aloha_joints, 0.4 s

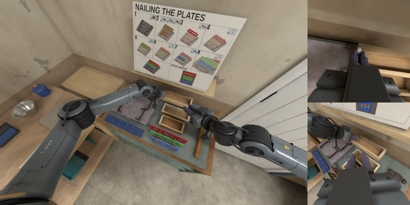R joints 79 65 -93 130 -21 -32 95, 523 -133 238, 72 48 -50, 55 -83 0, 22. L joints 74 17 -87 70 -42 -33 108, 708 22 111, 64 -19 -74, -29 -96 0, 11. Torso joints 389. Base. Head 8 58. Camera 229 9 728, 53 7 -85, 14 -99 0
[1.295, 0.303, -1.516, 1.226, -0.736, -0.581, 1.883, 0.11, 1.383, 1.137, -1.625, 2.273, -0.370, -0.566, 1.657, 0.23, 0.389, 0.000, 0.000, 0.000, 0.139, 1.011]

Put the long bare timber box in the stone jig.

[1.290, 0.521, -1.527, 1.292, -0.622, -0.448, 1.772, 0.00, 1.383, 1.137, -1.624, 2.273, -0.370, -0.567, 1.658, 0.23, 0.389, 0.000, 0.000, 0.000, 0.139, 1.012]
